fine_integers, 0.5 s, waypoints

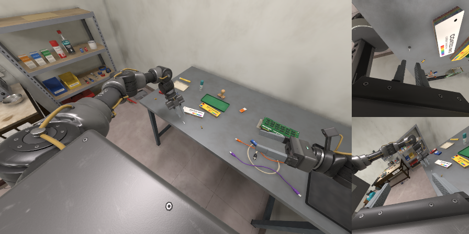R 449 -104 304, 7 97 -21, 91 -14 -38, 110. L 579 286 76, -10 -60 -79, 83 -49 27, 24. Camera 115 41 678, 54 34 -77, 53 -85 0
44879,-10420,30443,-15949,-9846,-8795,11000,57923,28609,7553,22833,11669,-5201,2391

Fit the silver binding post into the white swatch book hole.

44861,-10445,30452,-15941,-9847,-8794,11000,58498,27733,4147,22366,14171,-8196,2391
